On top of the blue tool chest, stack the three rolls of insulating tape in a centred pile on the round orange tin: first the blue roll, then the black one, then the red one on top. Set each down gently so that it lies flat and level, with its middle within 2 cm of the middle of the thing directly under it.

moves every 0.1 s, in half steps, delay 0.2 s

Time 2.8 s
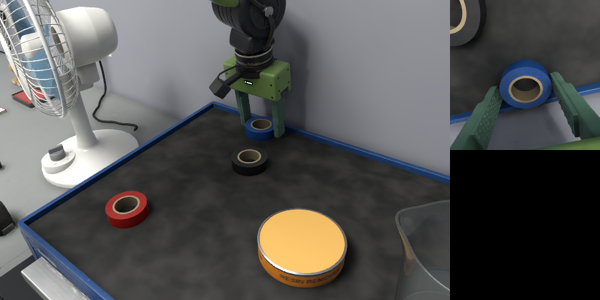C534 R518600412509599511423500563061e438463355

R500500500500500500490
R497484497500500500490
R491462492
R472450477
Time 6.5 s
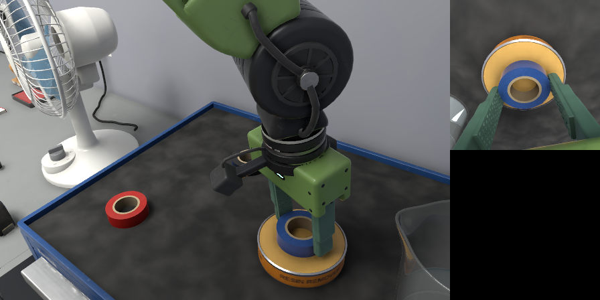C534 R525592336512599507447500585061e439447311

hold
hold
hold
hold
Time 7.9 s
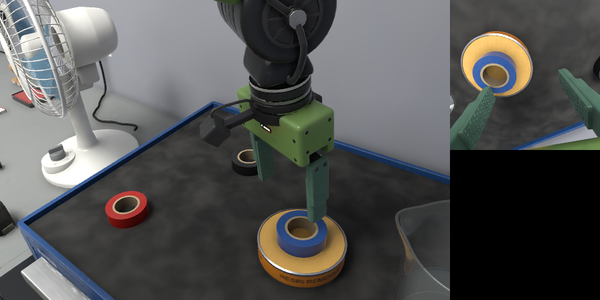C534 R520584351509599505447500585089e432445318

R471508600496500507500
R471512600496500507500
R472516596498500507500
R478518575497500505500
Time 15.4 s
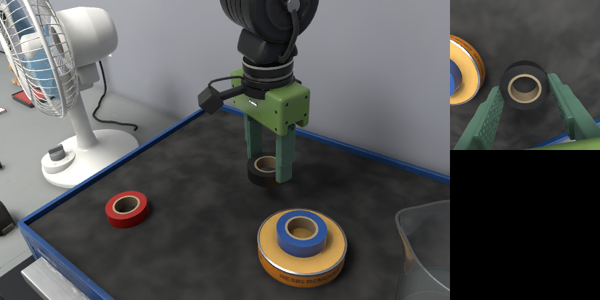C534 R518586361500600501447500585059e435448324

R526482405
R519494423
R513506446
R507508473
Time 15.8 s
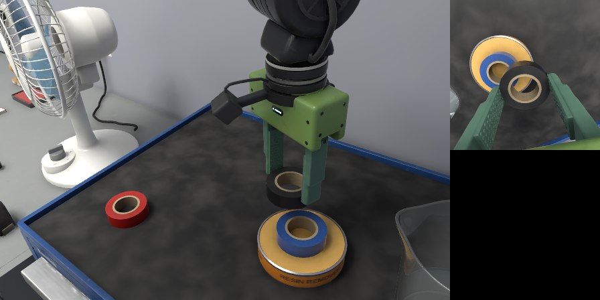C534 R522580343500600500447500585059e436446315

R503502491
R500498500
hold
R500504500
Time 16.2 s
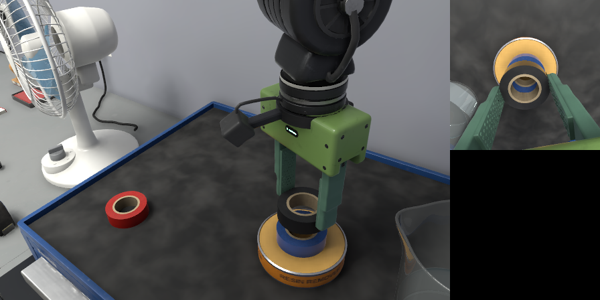C534 R524581335500600500447500585059e437446312

R498516501
R499528502
R501528502
R500520500
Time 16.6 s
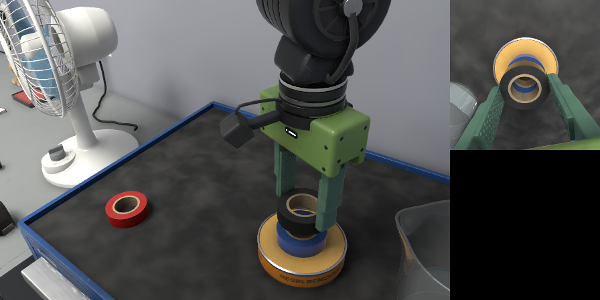C534 R524583335500600500447500585059e437447312

R500510500
hold
R500502500
hold
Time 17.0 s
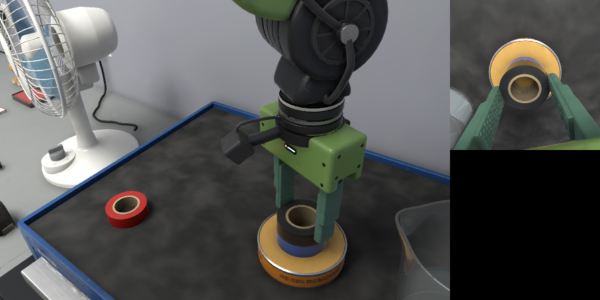C534 R524587336500600500447500585059e440448312

R500502500500500500529
hold
hold
hold
hold
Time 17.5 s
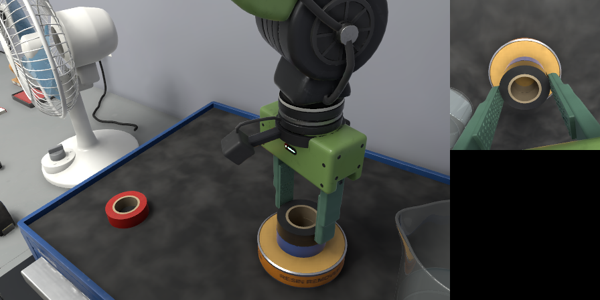C534 R524587336500600500447500585072e440448312

hold
hold
hold
R492474502
R481452508
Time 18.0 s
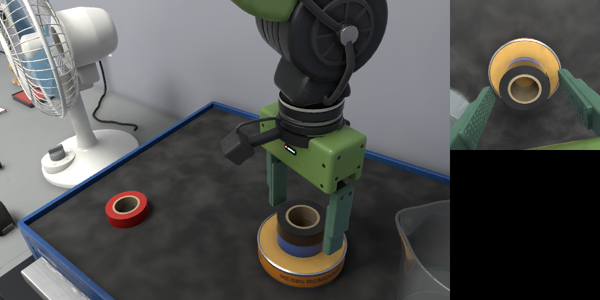C534 R524587336500600500447500585088e440448312

R447452520
R417472531
R400488536
R396500537
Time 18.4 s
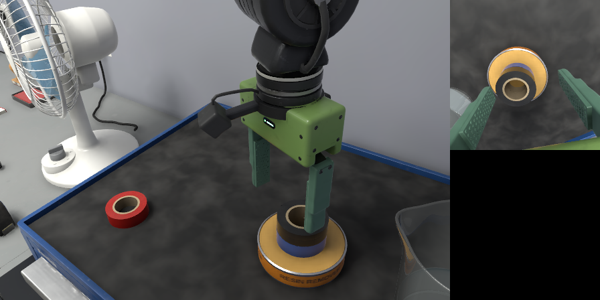C534 R517579339500600500447500585088e433444312

R399510538
R397514539
R398516536
R398520536
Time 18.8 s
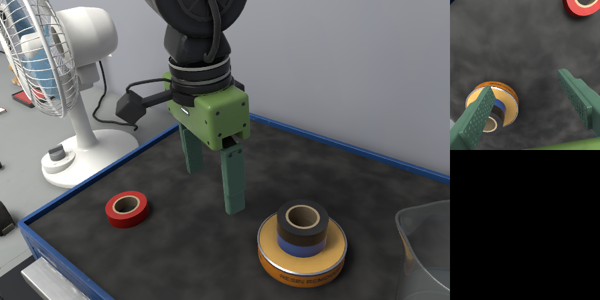C534 R494580347500600500447501585088e419436315

R399524538
R404526537
R423524529
R445520520
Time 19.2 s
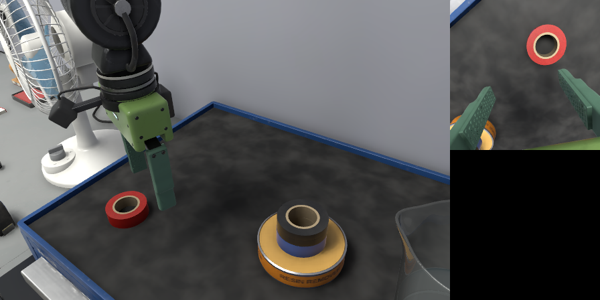C534 R472585355501600500447501585088e408432320

R472512510
hold
hold
hold
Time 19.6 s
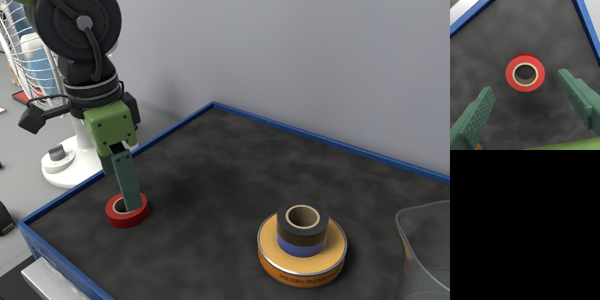C534 R462588358500600500447500585088e404431323

R500526500
R500552500
R502556501
R500540500
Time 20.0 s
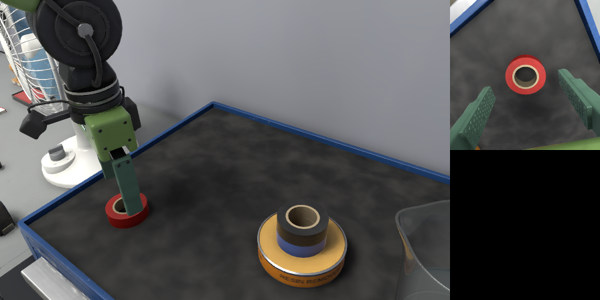C534 R463593358500600500447500585088e408434325

R499520498
R500506500
hold
hold
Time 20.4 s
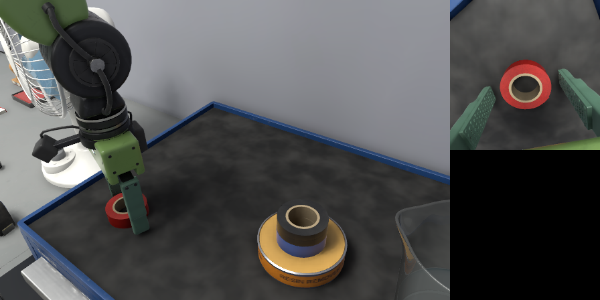C534 R463599358500600500447500585088e412436328

R500502500500500500460
R500500500500500500460
R500500500500500500460
R500500500500500500460
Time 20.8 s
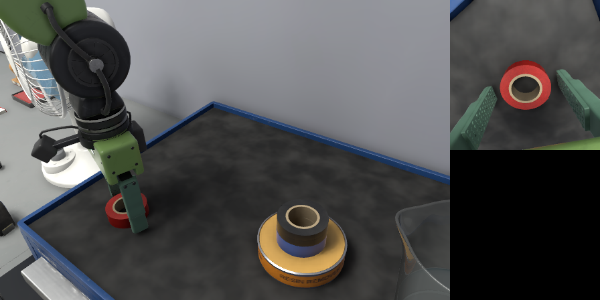C534 R462599358500600500447500585078e412436328

R500500500500500500460
R500500500500500500490
R502496499500500500490
R510476497500500500490
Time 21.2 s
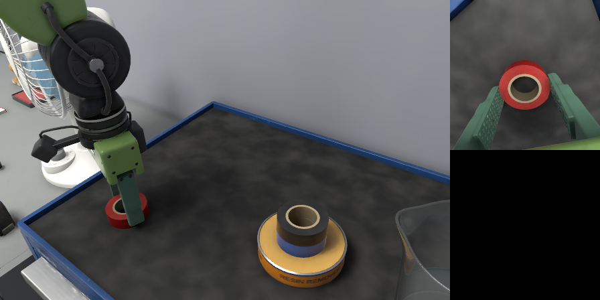C534 R462599358500600500447500585060e412436328

R524456491
R553448480502500499500
R581452470
R596458465
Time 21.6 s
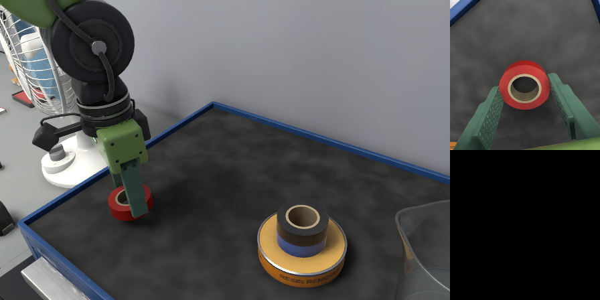C534 R466592357500600500447500585060e410434325

R598462465
R600466464
R601468462
R601470462
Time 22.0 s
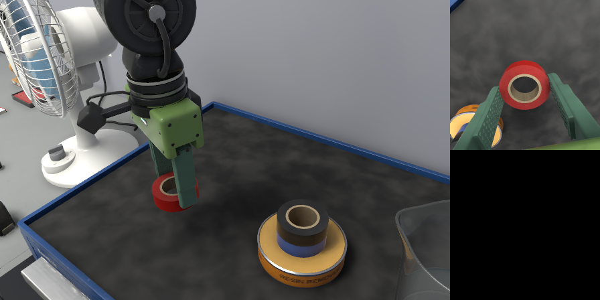C534 R489583349500600501447499585060e416436317

R601476462
R601482462
R597486463
R581496470
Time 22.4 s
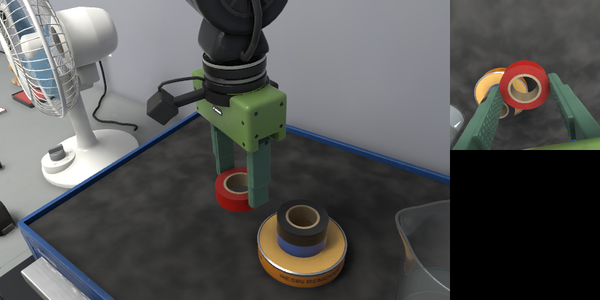C534 R508577341500600501447499585060e424439314

R558504479
R531504491
R510500497
hold
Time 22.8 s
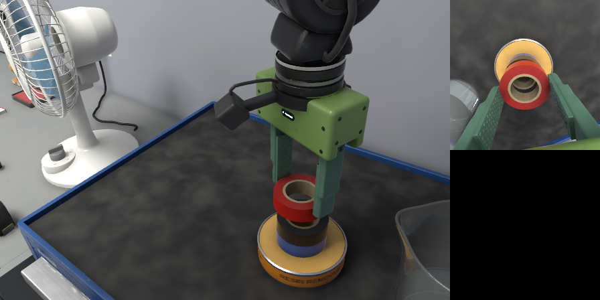C534 R524577336500600501447499585060e435445311

hold
R499516502
R497528503
R498530501
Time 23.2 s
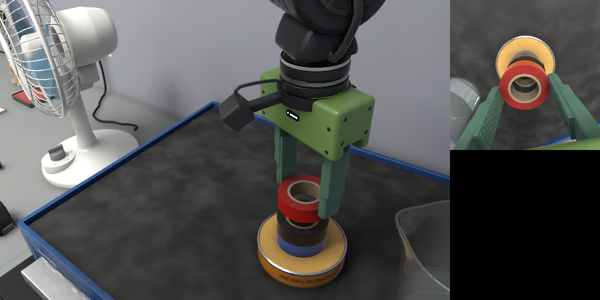C534 R524578336500600501447500585060e435445311

R500518500
R500508500
hold
hold
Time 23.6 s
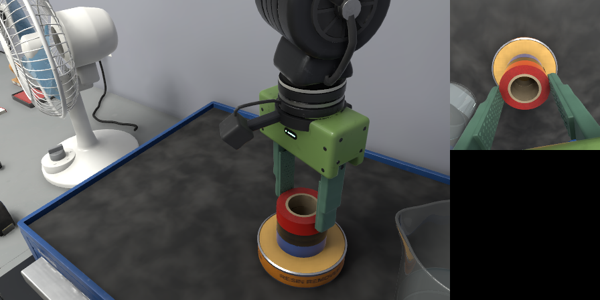C534 R524582336500600500447500585060e437446312

hold
R500502500501500502528
hold
hold
hold
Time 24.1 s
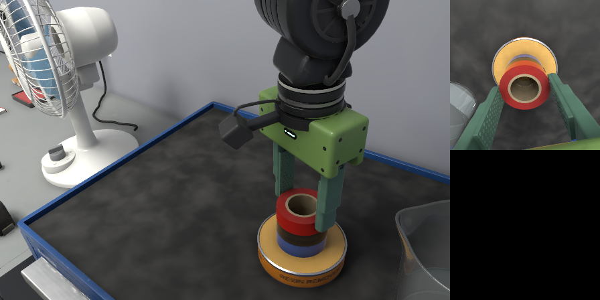C534 R524582336500600500447500585065e437447312

hold
hold
hold
hold
R500480500
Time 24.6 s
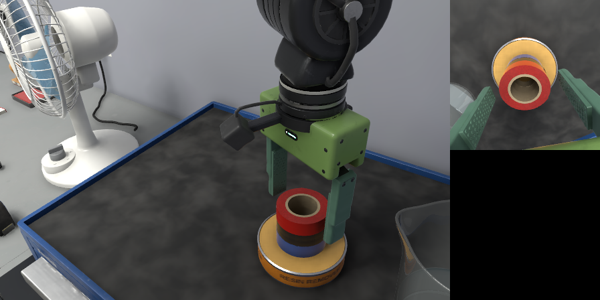C534 R524582336499600500447499585088e437447312

R500456500
R494436500
R489428497
R482424495
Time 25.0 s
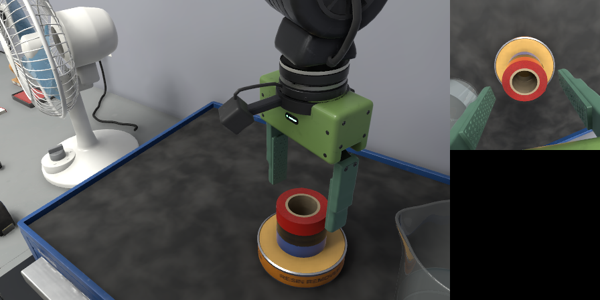C534 R524574336500600500447499585088e433444310

R479424494
R482440495
R489458497
R496478499
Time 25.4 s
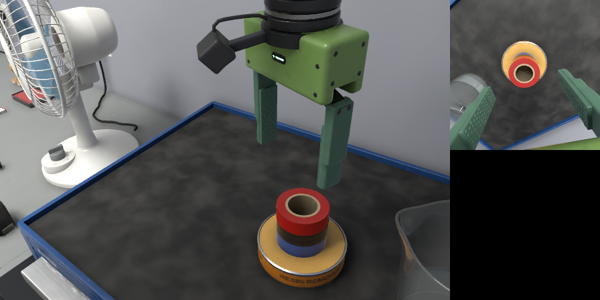C534 R520559335500600500447499585088e424438308

hold
hold
hold
hold
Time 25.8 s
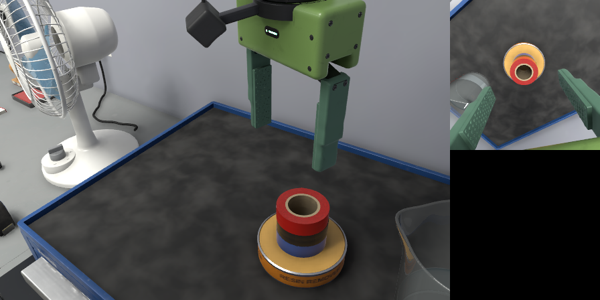C534 R519556334500600500447499585088e422437307

hold
hold
hold
hold
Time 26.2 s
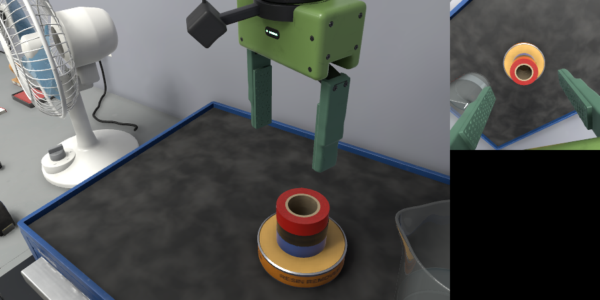C534 R519556334499600500447499585088e422437307

hold
hold
hold
hold
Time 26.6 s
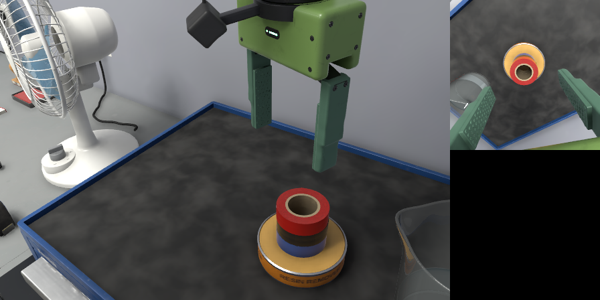C534 R519556334499600500447499585088e422437307

done
